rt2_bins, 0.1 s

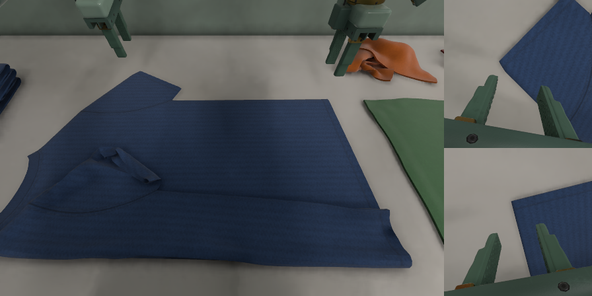R 655 -259 904, -7 -1 -100, -100 -1 7, 44. L 725 239 915, 17 0 -99, -99 -1 -17, 49. Base. Head 0 54. Camera 234 0 1165, 58 0 -81, 0 -100 0

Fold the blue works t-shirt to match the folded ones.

0 123 129 122 129 125 127 153 127 130 121 128 134 127 141 128 128 128 128 128
